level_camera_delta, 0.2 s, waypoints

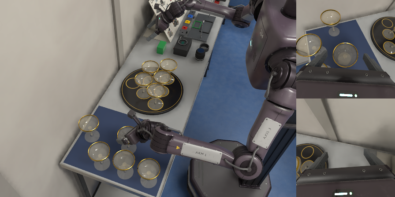R 12 1002 1338, -69 72 3, 4 0 100, 110. L -72 1030 678, -47 76 46, 70 0 71, 110. Camera 1178, 0 76 64, 100 -1 0

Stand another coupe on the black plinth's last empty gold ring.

R500500500 L496513505
